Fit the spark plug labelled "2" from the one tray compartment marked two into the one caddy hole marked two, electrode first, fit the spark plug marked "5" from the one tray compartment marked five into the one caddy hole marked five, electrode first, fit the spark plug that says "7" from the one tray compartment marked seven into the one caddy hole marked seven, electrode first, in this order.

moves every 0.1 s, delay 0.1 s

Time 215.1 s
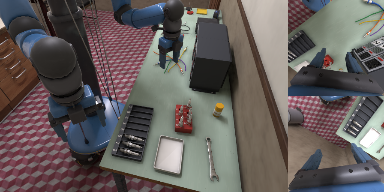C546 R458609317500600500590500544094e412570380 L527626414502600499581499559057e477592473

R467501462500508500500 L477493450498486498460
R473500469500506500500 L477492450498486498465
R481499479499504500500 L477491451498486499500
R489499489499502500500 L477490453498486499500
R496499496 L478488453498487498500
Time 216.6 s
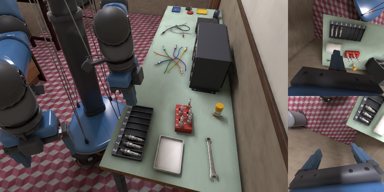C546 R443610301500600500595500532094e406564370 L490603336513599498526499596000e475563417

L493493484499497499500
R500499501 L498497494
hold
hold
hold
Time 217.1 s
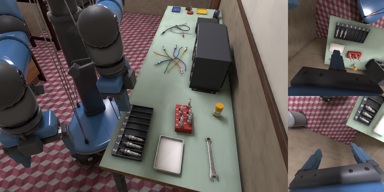C546 R443610301500600500595500532094e406564370 L487600330514599497522500597000e473555410

hold
hold
R500503500e500503499 L500503501e500504500
R500508500e500508499 L500508501e500509500
R500513501e500513500 L500513501e500514500
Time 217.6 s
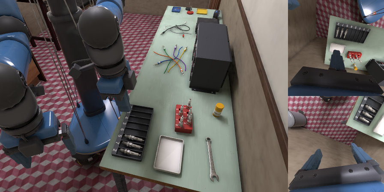C546 R443611301500600500595500532094e406565370 L487602330514599497523500597000e473556410

R500517500e500517500 L500517500e500517500
R500522500e500520500 L500522500e500520500
R500525500e500521500 L500525500e500521500
R500523501e500520500 L500522500e500520500
R500519501e500519500 L500519500e500519500
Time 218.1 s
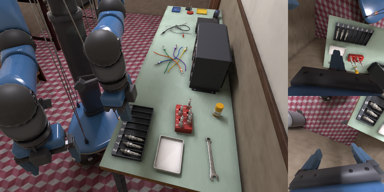C546 R443623301500600500595500532094e406574370 L487613330514599497523500597000e473566411

R500517500e500519499 L500517500e500519500
R500518500e500520499 L500518500e500520500
R500520500e500520500 L500519500e500521500
R500521500e500520500 L500521500e500521500
R499521501e500521500 L500522500e500521500
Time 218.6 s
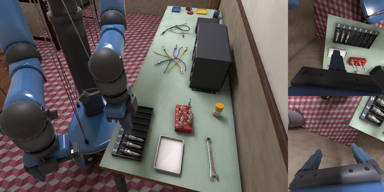C546 R443633301500600500595500532094e406585370 L487624330514599497523500597000e473577411

R499519501e500520500 L500520501e500521500
R500519500e500519500 L500518501e500520500
R500518500e500519499 L500518500e500519500
R500518500e500519499 L500518500e500519500
R500519500e500519500 L500519500e500520500
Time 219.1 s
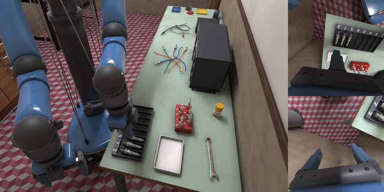C546 R443644301500600500595500532094e406597371 L487635330514599497523500597000e473588411

R500520501e500520500 L500520500e500520500
R500520501e500520500 L499520500e500520500
R500519500e500519499 L499519500e500520500
R500519500e500519499 L500518501e500520500
R500518500e500519499 L500517501e500520500
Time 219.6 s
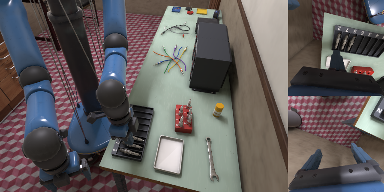C546 R443655301500600500595500532094e406607371 L487646330514599497523500597000e473599411

R500514501e500519499 L500515500e500519499
R500508500e500515499 L500510500e500514499
R500504500
hold
hold
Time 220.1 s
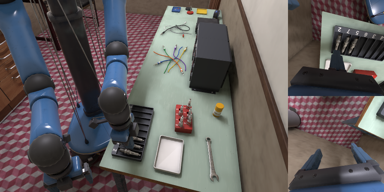C546 R443661300500600500595500532094e406616370 L487651330514599497523500597000e473607410

hold
hold
L495506502
L488511504
L481517507500501500500
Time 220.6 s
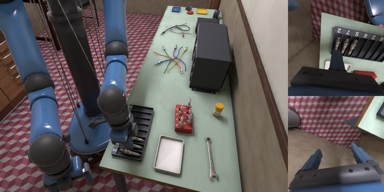C546 R443661301500600500595500532094e406615370 L486653331514599497523500597000e473607411

L479520507
L483521506
L489518504500501501500
L495513502
L499507500
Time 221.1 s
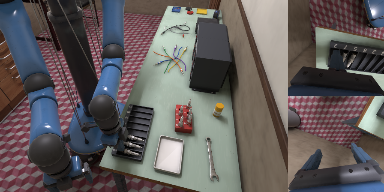C546 R443661301500600500595500532094e406615370 L477663333513599497524500597000e468612415

L501504500
hold
L504501500
L506501499
L507501499
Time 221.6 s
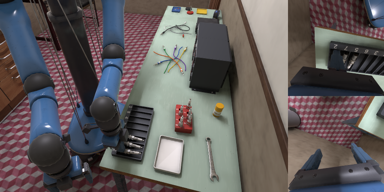C546 R443661301500600500595500532094e406615370 L478664333513599497524500597000e469613415

L506501499
L504498499
L503495499
L508491498
L515489496500500502500
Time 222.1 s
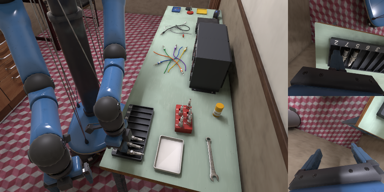C546 R443661301500600500595500532094e406615370 L481663332513599497524500597000e470612414

L523494495501500504500
L529499494502500506500
L532501492501500507500
L531501492501500506500
L524501495501500504500
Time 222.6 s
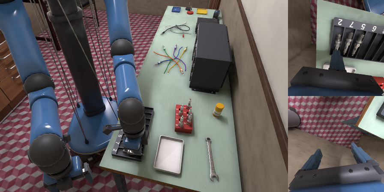C546 R443661301500600500595500532094e406615370 L495662329503600499524500597000e479604409

L515500497501500503500
L507500498
hold
L500499500
hold
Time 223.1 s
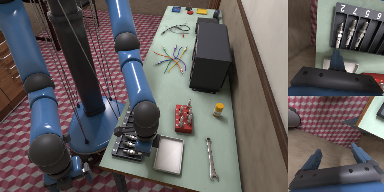C546 R443661301500600500595500532094e406615370 L501662327500600500524500597000e484595405

L500500501500500500516
hold
hold
hold
hold
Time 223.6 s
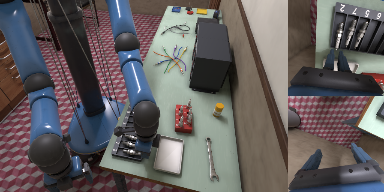C546 R443661301500600500595500532094e406615370 L501662328500600500524500597016e484595405

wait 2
L500503500
L500506500499499500500
L500507500
L500506500
hold
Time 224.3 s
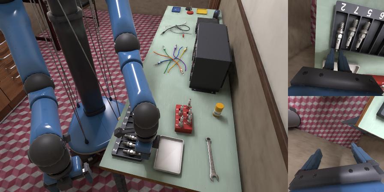C546 R443661301500600500595500532094e406615370 L501664328500600500523500597016e484596405

hold
hold
L500500501500500500497
L500500501500500500496
hold
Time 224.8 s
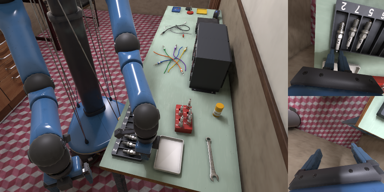C546 R443661301500600500595500532094e406615370 L501665328500600500523500597016e484596405

hold
hold
L500499500500500500497
hold
L500500500500500500497
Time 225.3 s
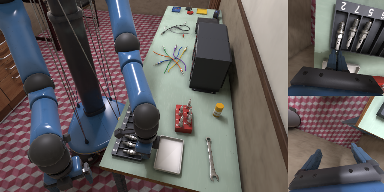C546 R443661301500600500595500532094e406615370 L501665328500600500523500597008e484596405

L500500500
hold
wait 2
R500497500 L500498500500500500509
R500491501e500492500 L500491500e500493500
R500483500e500483500 L500483501e500484500
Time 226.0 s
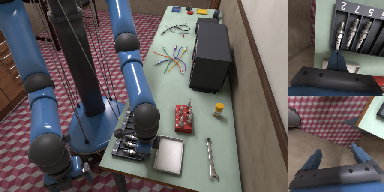C546 R443661301500600500595500532094e406615370 L501665327500600500523500597005e484595405

R500476500e500478499 L500476501e500479500
R499473501e500478499 L499473501500500500509e500481501
R499476501e500479499 L500475501e500480500
R500479500e500479500 L500478500e500479500
R500481500e500479500 L500481500e500479500
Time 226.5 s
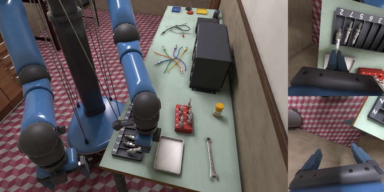C546 R443648301500600500595500532094e406605370 L501652328500600500523500597006e484585405

R500484500e500480500 L500485500e500477499
R500492501e500487501 L500492500e500484499
hold
hold
hold
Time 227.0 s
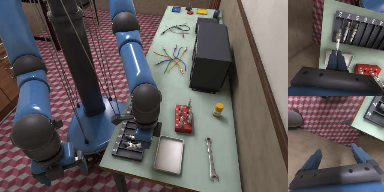C546 R443642301500600500595500532094e406597370 L501646328500600500523500597006e484576405

hold
L503491503499501498500
L506482506498502495500
L510474509498503492500
L513467511497503490500
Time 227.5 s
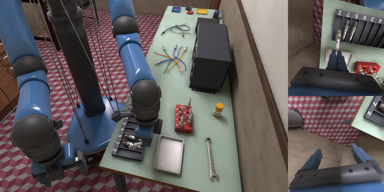C546 R443642301500600500595500532094e406597370 L503643328503600498525501597006e484582408

L515464514497503489500
L518466517497504489500
L524471521497504488500
L529478526496503488500
L533488531496503489500
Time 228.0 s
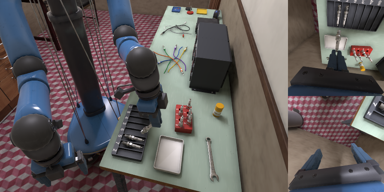C546 R443642301500600500595500532094e406597370 L512625337523597490532502595006e482594416

L536496535497503489500
L537499536498503490500
L536500535498503490500
L535500535497503490500
L535500535497503490500
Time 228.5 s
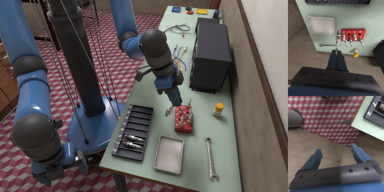C546 R443642301500600500595500532094e406597370 L531622355541590482538501592006e485607432

L535499534497503490500
L533499533497502491500
L525500526497502493500
L516500516498501495500
L508500508
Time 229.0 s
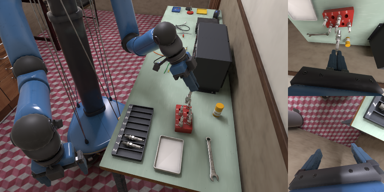C546 R443642301500600500595500532094e406597370 L549622372553580474543501590006e486616448

L502499502500500499500
L500499500
hold
L500501500500500499490
L500505500498500496500
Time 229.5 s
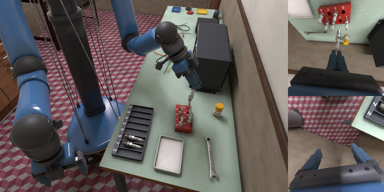C546 R443642301500600500595500532094e406597370 L551622374555579473543500590006e486617450

L499512499496500492500
L499522499497500493500
L500530500
L500531500
L500527500
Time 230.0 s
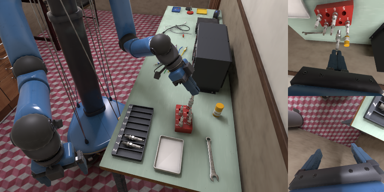C546 R443642301500600500595500532094e406597370 L551631374562573471543499590005e481621456

R500500500 L499518500
L499510501
L499506501
L500505500
L500503500
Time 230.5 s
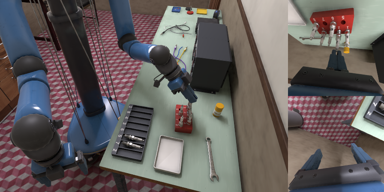C546 R443642301500600500595500532094e406597370 L551640374562573471543500590005e480622459

hold
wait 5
L500499500
hold
hold
L500503501
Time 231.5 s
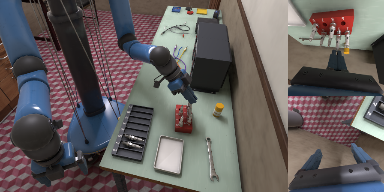C546 R443642301500600500595500532094e406597370 L551641374562573471543499590005e480622459

L500507501
L500509500
L500508500
hold
hold
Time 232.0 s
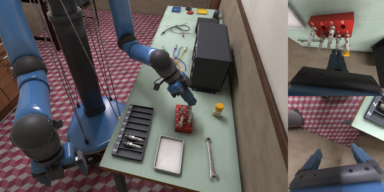C546 R443642301500600500595500532094e406597370 L551645374562573471543499590005e479622460

hold
L499500500500500500510
L499500500500500500508
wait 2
L500495500
L499487500
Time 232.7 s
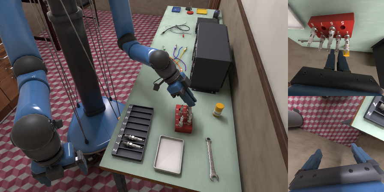C546 R443642301500600500595500532094e406597370 L551645374562573471543499590013e479622460

L491483495500499502500
L477485488502498506500
L465490483504497510500
L458498480504495512500
L455504479505495513500
